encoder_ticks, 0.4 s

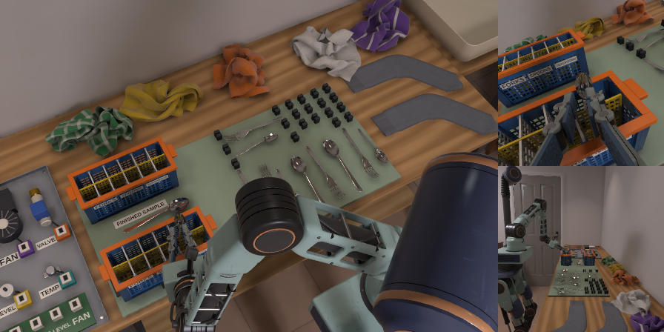R joints -61 47 14 116 -89 72 -21, 397 335 979, 86 -24 -46, -25 -97 3, 16. Torso joints 432. Base. Camera -107 456 2134, 44 -27 -86, -49 -87 2
1359,2585,2206,3373,1040,2871,1809,16,432,0,0,2048

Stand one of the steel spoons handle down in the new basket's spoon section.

1394,2478,2262,3361,1168,2845,1753,16,432,0,0,2048
